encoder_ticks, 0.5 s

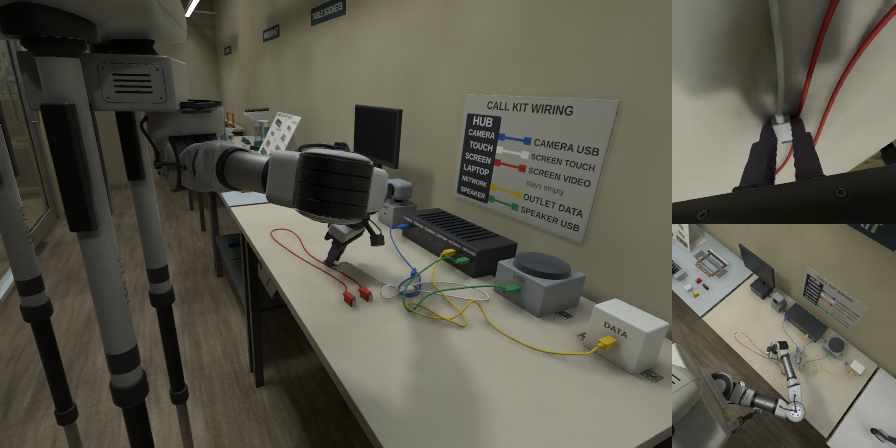R joints 61 94 -103 130 108 -68 -72, 539 82 17, -29 29 -91, -72 -70 0, 16. Torso joints 607. Base. Camera 331 -759 425, 23 91 -34, 97 -24 2
2739,3118,871,3524,3278,1270,1227,16,607,0,0,2048

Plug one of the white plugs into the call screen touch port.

2740,3166,938,3573,3328,1295,1344,0,605,0,0,2048
